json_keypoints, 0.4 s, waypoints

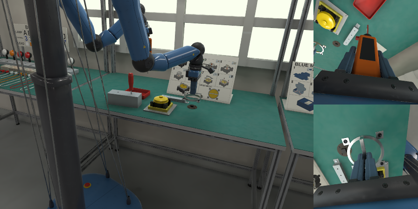R 479 -339 133, 0 0 -100, -95 -30 0, 7. L 529 23 310, 20 -19 -96, 71 70 1, 46. Base. Camera -590 -914 567, 73 56 -40, 62 -78 3
{"right": {"points": [479.0, -339.3, 253.0, 492.1, -335.2, 133.0, 466.1, -343.3, 132.9]}, "left": {"points": [505.2, 45.3, 425.6, 552.5, 46.0, 310.4, 505.2, -0.5, 309.8]}, "base": [0.0, 0.0, 0.000]}

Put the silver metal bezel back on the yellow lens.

{"right": {"points": [433.4, -203.7, 250.7, 442.8, -200.0, 130.8, 423.7, -205.9, 130.7]}, "left": {"points": [504.7, 45.4, 426.8, 548.6, 42.7, 311.6, 508.2, 3.0, 311.0]}, "base": [0.0, 0.1, 0.000]}
